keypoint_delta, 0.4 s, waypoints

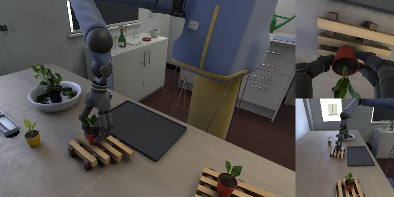R -193 530 609, -14 96 -26, 87 -1 -50, 43, tips 0 -33 177, 15 32 178, -15 33 178. Camera 626, 2 51 86, 100 -4 0

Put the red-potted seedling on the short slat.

R500501500496500502503500498t500498500i500502500m500502500
